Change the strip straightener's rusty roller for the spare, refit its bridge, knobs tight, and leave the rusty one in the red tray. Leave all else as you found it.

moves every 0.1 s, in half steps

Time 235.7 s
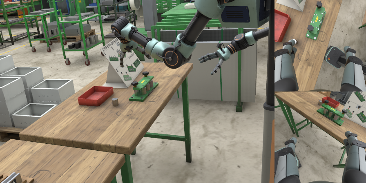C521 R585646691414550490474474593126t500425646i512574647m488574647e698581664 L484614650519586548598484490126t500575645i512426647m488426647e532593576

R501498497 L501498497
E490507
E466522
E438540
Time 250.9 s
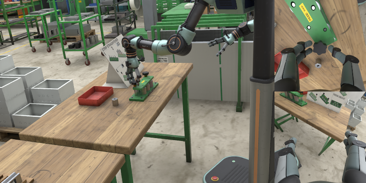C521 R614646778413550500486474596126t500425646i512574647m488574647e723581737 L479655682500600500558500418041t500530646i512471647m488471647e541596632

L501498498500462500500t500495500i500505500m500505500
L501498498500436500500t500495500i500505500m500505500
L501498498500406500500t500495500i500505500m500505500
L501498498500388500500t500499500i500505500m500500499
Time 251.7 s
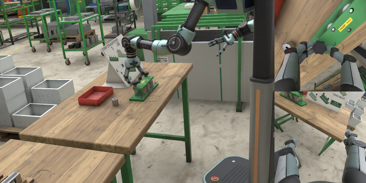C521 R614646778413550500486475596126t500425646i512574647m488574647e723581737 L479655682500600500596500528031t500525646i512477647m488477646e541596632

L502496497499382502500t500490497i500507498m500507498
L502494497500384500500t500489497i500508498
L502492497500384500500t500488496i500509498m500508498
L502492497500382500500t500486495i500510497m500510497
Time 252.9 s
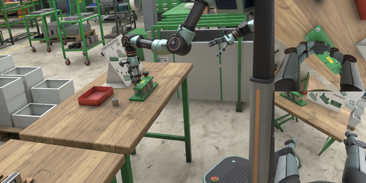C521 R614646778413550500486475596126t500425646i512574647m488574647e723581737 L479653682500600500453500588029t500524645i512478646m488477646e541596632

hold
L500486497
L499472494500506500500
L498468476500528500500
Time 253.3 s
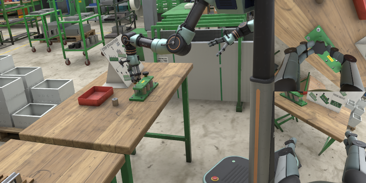C521 R614646778413550500486475596126t500425646i512574647m488574647e723581737 L479650681500600500456500590029t500524645i512477646m488477646e540596631

L497474450500556500500
L498490426500578500500
L497502415501592498500
L497518418501598498500
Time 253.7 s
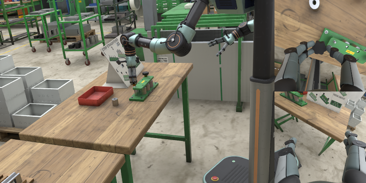C521 R614646778413550500486474596126t500425646i512574647m488574647e723581737 L478649669500600500502500600029t500524645i512477646m488477646e539591617

L497532428500600500500
L499558449500598500500
L498580469500596500500
L502590487500580500500
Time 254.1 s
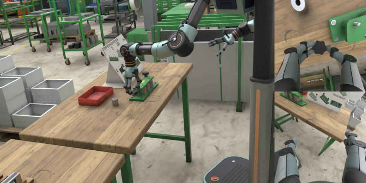C521 R614646778413550500486474596126t500425646i512574647m488574647e723581737 L478663657500600500572500570029t500524645i512477646m488477646e540590611

L502582497502560501500
L503560500502532501500
L501536498500512500500
L501514498
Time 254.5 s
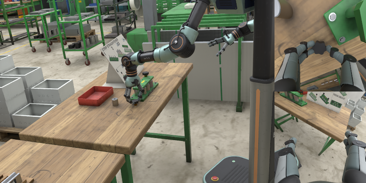C521 R614646778413550500486475596126t500425646i512574647m488574647e723581737 L478674657501600500584499554029t500524645i512477646m488477646e543594617

hold
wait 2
Lt500490497i500508498m500507498
L501500498500498500500t500497499i500503499m500503499
L501500498500496500500t500501500i500499500m500499500
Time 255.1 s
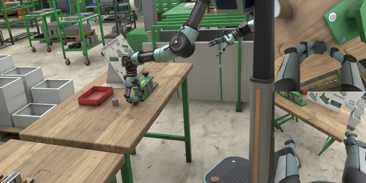C521 R614646778413550500486474596126t500425646i512574647m488574647e723581737 L478674657500600500584500554030t500524645i512477646m488477646e543594617

L501500498500496500500t500502500i500498500m500498500
L501500498500496500500t500503500i500496500m500497500
L501496498500496500500t500504500i500496500m500496500
L503484500t500512500i500487500m500488500
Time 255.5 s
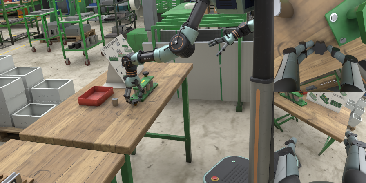C521 R614646778413550500486474596126t500425646i512574647m488574647e723581737 L478674657500600500583500556037t500528645i512474646m488474646e543594617

L503466500500504500500t500513500i500486500m500486500
L501436498500516500500
L501410498500532500500
L504400505500560500500
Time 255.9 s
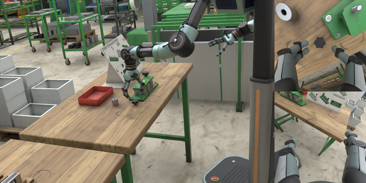C521 R614646778413550500486474596126t500425646i512574647m488574647e723581737 L478665657500600500587500550061t500540645i512461646m488462646e541591611

L507402518500586500500
L516428552501596498500
L527456588501596498500
L533480612500590500500
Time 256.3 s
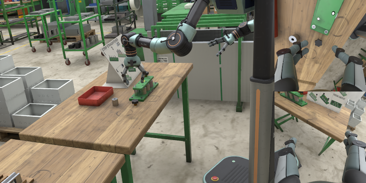C521 R614646777413550500486474596126t500425646i512574647m488574647e723581737 L480647667500600500599500485063t500541645i512460646m488460646e539590613

L535488624500586500500
L535492624500582500500
L536492622500584500500
L535492616500582500500
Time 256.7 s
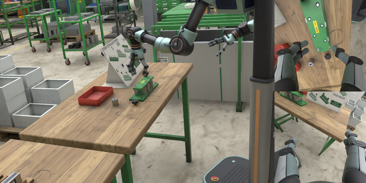C521 R614646778413550500486475596126t500425646i512574647m488574647e723581737 L487646692500600500573500432063t500541645i512460646m488460646e545599639

L535492616500582500500
L533494615500580500500
L532498607500574500500
L522510577502554501500
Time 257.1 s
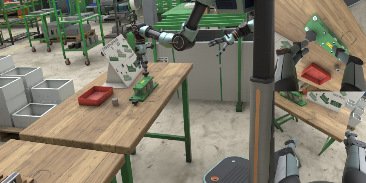C521 R614646778413550500486474596126t500425646i512574647m488574647e723581737 L494645716501600499525499403063t500541645i512460646m488460646e550598662

L515520546502534501500
L507518518502516501500
hold
hold
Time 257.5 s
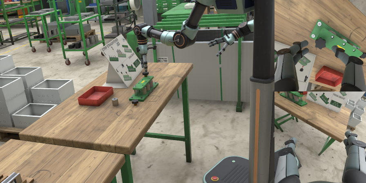C521 R614646778413550500486475596126t500425646i512574647m488574647e723581737 L495648723500600500509500400063t500541645i512460646m488460646e552597667

L500498497500500500500
hold
L501498498
hold
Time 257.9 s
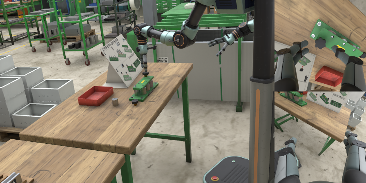C521 R614646778413550500486475596126t500425646i512574647m488574647e723581737 L495648723500600500509500400063t500541645i512460646m488460646e552597667

hold
hold
hold
L500500497
L497500498
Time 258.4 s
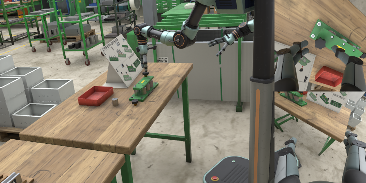C521 R614646778413550500486475596126t500425646i512574647m488574647e723581737 L495648723500600500509500400063t500541645i512460646m488460646e552597667

hold
L500498497
hold
hold
L498512506
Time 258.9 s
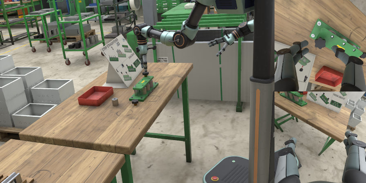C521 R614646778413550500486474596126t500425646i512574647m488574647e723581737 L495648723500600500509500400063t500541645i512460646m488460646e552597667

L496526515
L496538512
L498538506
L499524512
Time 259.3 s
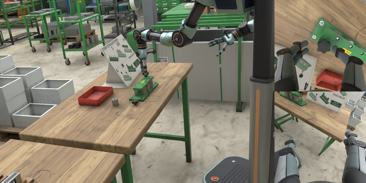C521 R614646778413550500486475596126t500425646i512574647m488574647e723581737 L494656726500600499509499400063t500541645i512460646m488460646e551595669

L502508524
L516498535
L530498543
L532498547t500492500
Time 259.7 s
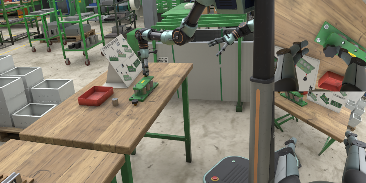C521 R614645777413550500486474596126t500425646i512574647m488574647e723581737 L498657731500600499509499400075t500553645i512460646m488460646e552593674

L518496546t500487500
L492496537t500483500
L469496524t500483500
L452496501t500488500
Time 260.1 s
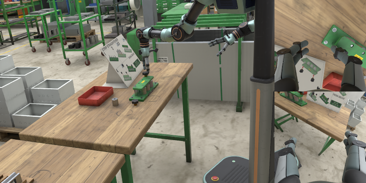C521 R615646778413549500486475596126t500425646i512574647m488574647e723581737 L497656739500600500510500400058t500536645i512460646m488460646e551590679

L446498482
L454498465t500500501
L469498462t500505500
L488498459t500508501
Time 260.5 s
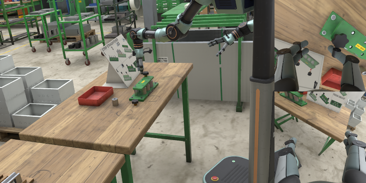C521 R614646778413550500486475596126t500425646i512574647m488574647e723581737 L488656734500600500510500400052t500529645i512460646m488460646e544587678

L506500465t500511501
L526500475t500512501
L544500488t500513500
L559500505t500511500
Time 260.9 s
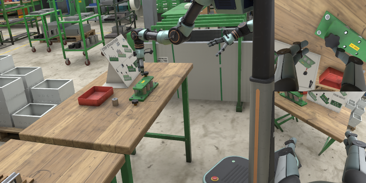C521 R613646778413550500486474596126t500425646i512574647m488574647e723581737 L491656729499600500508500400069t500546645i512460646m488460646e548592673

L566500522t500505500
L547496538t500496500
L526496542t500490501
L497498538t500486501
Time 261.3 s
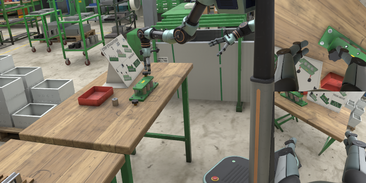C521 R615646778413549500486474596126t500425646i512574647m488574647e723581737 L500656736500600500509500400074t500551645i512460646m488460646e553592677

L472498524t500485500
L453498502t500487500
L443496482
L450498467
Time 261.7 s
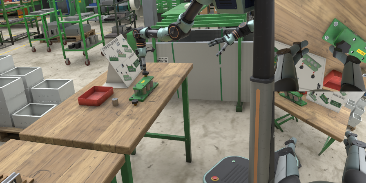C521 R614646778413550500486475596126t500425646i512574647m488574647e723581737 L492656738500600500510500400054t500532645i512460646m488460646e547588680

L464500458t500504500
L482500457t500508500
L503500462t500510501
L526500475t500511501
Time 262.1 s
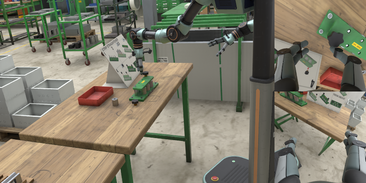C521 R614646778413550500486474596126t500425646i512574647m488574647e723581737 L488656731500600500509500400057t500535645i512460646m488460646e545589675

L541500488t500510501
L554500505
L559500522
L546498535t500494500
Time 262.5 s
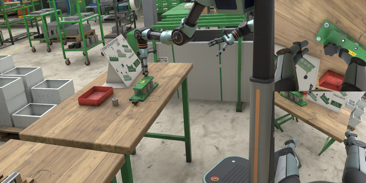C521 R614645777413550500486474596126t500425646i512574647m488574647e723581737 L495656730500600499509499400076t500553645i512460646m488460646e551593674

L529498542t500489500
L499496537t500485500
L475496526t500484500
L455496506t500487500
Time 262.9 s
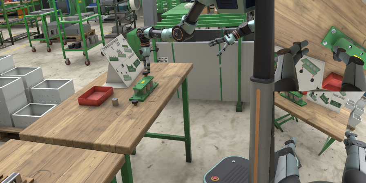C521 R615646778413549500486475596126t500425646i512574647m488574647e723581737 L498655739500600500510500401063t500540645i512460646m488460646e552590679

L442496487t500490500
L450500470
L460500460t500503500
L480500457t500507501
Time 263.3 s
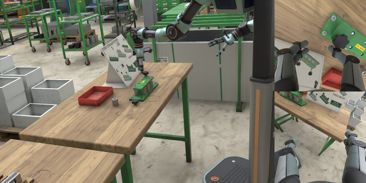C521 R614646778413550500486475596126t500425646i512574647m488574647e723581737 L488655734500600500510500400053t500530644i512460646m488460646e545587678

L500498463t500510501
L522498471t500511501
L539500484t500511501
L553500503t500510500
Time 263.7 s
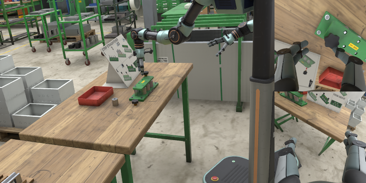C521 R613646778413550500486474596126t500425646i512574647m488574647e723581737 L491655729499600500509500400068t500545646i512460646m488460646e547592673

L563500520t500505500
L551498536t500496500
L531496541t500490501
L503496540t500487501
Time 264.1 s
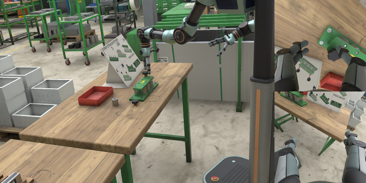C521 R615646777413549500486474596126t500425646i512574647m488574647e723581737 L500655735500600500509500400074t500551645i512460646m488460646e553593676

L478498529t500485500
L458498509t500487500
L446496489t500491499
L447498470t500497500
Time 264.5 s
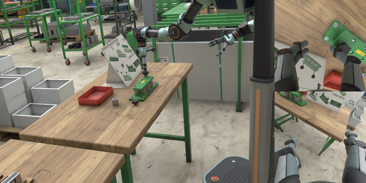C521 R614646778413550500486475596126t500425646i512574647m488574647e723581737 L493655738500600500510500400055t500533645i512460646m488460646e548588680

L457498460t500503500
L478500456t500506501
L499500462t500509501
L520500470t500510501
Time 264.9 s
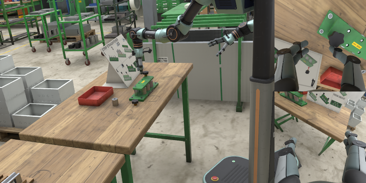C521 R614646778413550500486474596126t500425646i512574647m488574647e723581737 L488655731499600500509500400057t500534645i512460646m488460646e545589676

L534500478t500511501
L541500466t500510500
L542500451t500506500
L523498460t500501500
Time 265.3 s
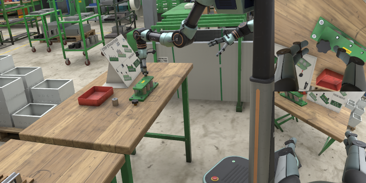C521 R614646778413550500486474596126t500425646i512574647m488574647e723581737 L494655724500600500509500400068t500545645i512460646m488460646e551595669

Lt500497500
L498500496t500496500
hold
L498500499500498500500t500496500i500504500m500504500
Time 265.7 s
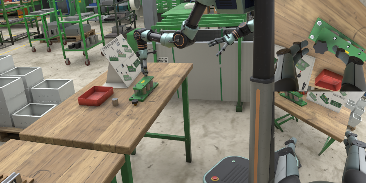C521 R614646778413550500486475596126t500425646i512574647m488574647e723581737 L494655723500600500509500400065t500542645i512460646m488460646e552596667

L502500497500486500500t500495500i500505500m500505500
L504500495500474500500t500495500i500505500
L502500497500468500500t500495500i500505500m500505500
L501498498500468500500t500495500i500505500m500505500
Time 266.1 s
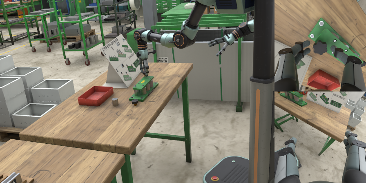C521 R614646778413550500486474596126t500425646i512574647m488574647e723581737 L495655723500600500527500404053t500536645i512466646m488466646e552596667

L498498499500466500500t500495500i500505500
L498498499500466500500t500495500i500505500m500504500
L500500497500466500500t500495500i500505500m500504500
L502498497500468500500t500495500i500505500m500504500
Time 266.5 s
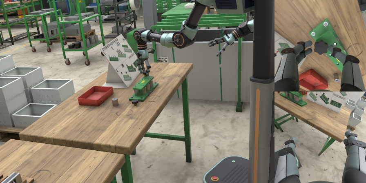C521 R614646778413550500486475596126t500425646i512574647m488574647e723581737 L494655723500600500547500412044t500531646i512471647m488470646e552596668

L502498497500468500500t500495500i500505500m500504500
L501498498502462501500t500495500i500505500m500504500
L501500498502434501500t500495500i500505500m500504500
L501498498500404500500t500500499i500505500m500504500
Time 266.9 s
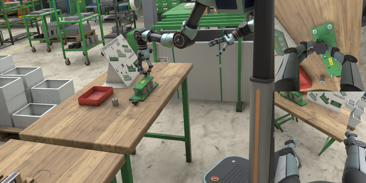C521 R614646778413550500486474596126t500425646i512574647m488574647e723581737 L495656723500600500578500438034t500527646i512477647m488475646e552597667

L500498500500390500500t500500499i500505500m500504500
L499498502500382500500i500499500m500504501
L498498499500384500500t500500501i500499500m500504501
L501498496500384500500t500500501i500501500m500499500
